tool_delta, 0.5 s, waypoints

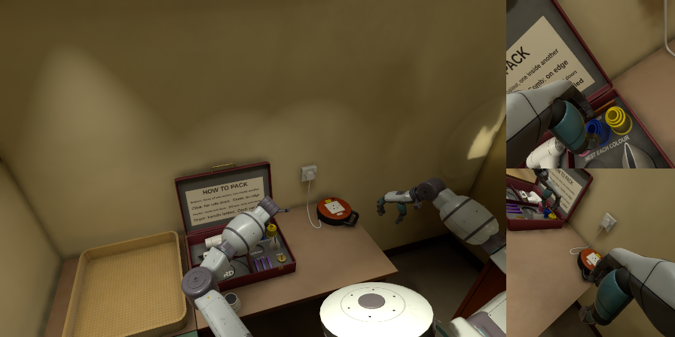R 613 1023 1061, 0 100 1, -66 -1 75, 58, tips 22 19 153, 30 97 155, 5 97 155. L 12 1142 1129, -5 100 -3, 31 -1 -95, 38, tips 21 -28 153, 30 -87 155, 6 -87 154. Base. Camera 1249, -2 57 82, 100 3 0

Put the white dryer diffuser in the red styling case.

R500500500t500500500i500500500 L449559479502501530499t500500500i500500500m500500500 B500500500
